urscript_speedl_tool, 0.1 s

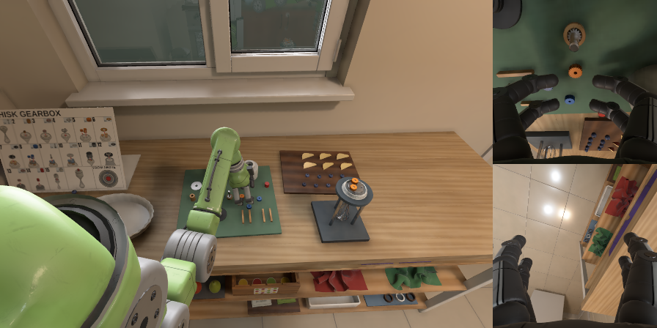R 582 519 108, 0 100 0, -38 0 93, 126, tips 18 -74 147, 18 74 147, -18 74 147, -18 -74 147. L 4 675 505, 26 97 -1, 3 0 100, 40, tips 18 28 131, 18 -28 130, -18 -28 131, -18 28 131. Base. Head 28 46. Camera 705, 0 72 70, 100 0 0

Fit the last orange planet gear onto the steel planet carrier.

speedl(in_tool([0.000, 0.000, 0.000, 0.00, 0.00, 0.00]), a=5) # right
rq_move(0) # right
set_thumb([0.000, 0.000, 0.000]) # right
set_index([0.000, 0.000, 0.000]) # right
set_middle([0.000, 0.000, 0.000]) # right
set_ring([0.000, 0.000, 0.000]) # right
speedl(in_tool([0.004, -0.004, 0.035, 0.00, 0.00, 0.00]), a=5) # left
rq_move(183) # left
set_thumb([0.000, -0.029, 0.000]) # left
set_index([0.000, 0.028, 0.001]) # left
set_middle([0.000, 0.022, 0.001]) # left
set_ring([0.000, -0.031, 0.001]) # left
set_base([0.000, 0.000, 0.00])
set_head([0.00, 0.00])
